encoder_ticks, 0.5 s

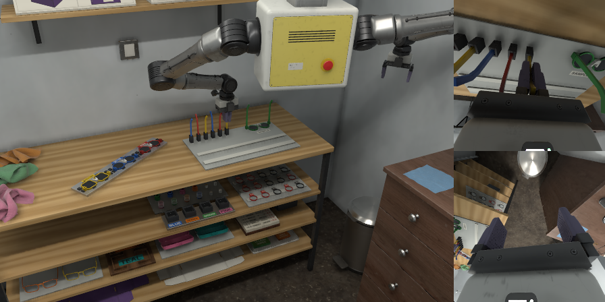R joints 53 111 -79 129 85 -64 56, 241 -520 306, 0 0 -100, -57 -82 0, 94. L joints 43 49 -84 115 48 -76 88, 354 213 92, 0 0 -100, 30 -95 0, 5. Torso joints 500. Base. Camera -1389 459 959, 85 -12 -51, -14 -99 0
2650,3312,1151,3520,3012,1325,2681,94,2534,2607,1087,3360,2599,1178,3044,5,500,0,0,2048

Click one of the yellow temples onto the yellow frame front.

2650,3313,1151,3520,3012,1325,2681,94,2561,2632,1112,3435,2635,1121,3065,0,500,0,0,2048
